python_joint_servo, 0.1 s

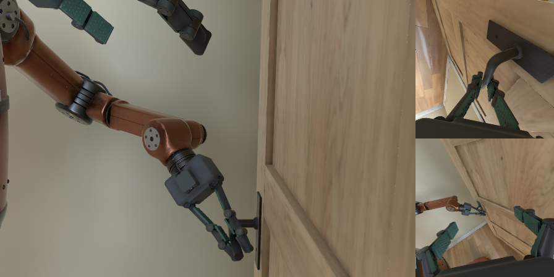R joints 52 55 -26 119 -87 63 -2, 465 -11 1371, 28 80 -54, 93 -37 -7, 138. L joints -4 60 -14 112 -121 36 -67, 500 301 1005, 67 -34 -66, 73 14 67, 14. Torso joints 595. Camera 688 -544 1368, -28 94 -18, 96 28 1
right.servo_j([0.911, 0.968, -0.449, 2.077, -1.515, 1.094, -0.028])
right.gripper.move(0.138)
left.servo_j([-0.077, 1.056, -0.253, 1.951, -2.116, 0.634, -1.170])
left.gripper.move(0.014)
torso.move(0.595)

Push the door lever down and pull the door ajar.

right.servo_j([0.912, 0.968, -0.449, 2.076, -1.516, 1.095, -0.029])
left.servo_j([-0.272, 0.961, -0.147, 2.109, -2.241, 0.598, -1.044])
left.gripper.move(0.001)
